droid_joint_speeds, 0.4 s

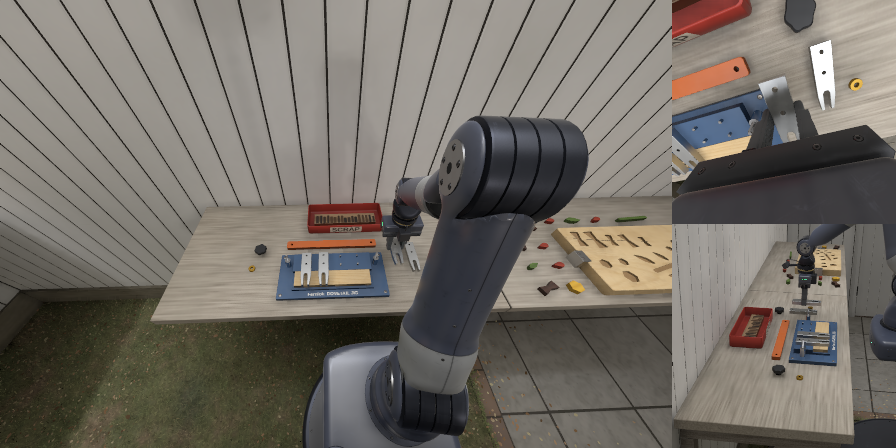R joints 8 28 101 -1 51 -8, 444 -58 84, 0 -1 -100, 0 -100 1, 31. Torso joints 499. Base. Camera 20 150 673, 66 -2 -75, -4 -100 0

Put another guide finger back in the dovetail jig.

[-0.53, -0.23, 0.22, 0.00, 0.01, 0.53, 1.00, 0.000, 0.000, 0.000, 0.000]
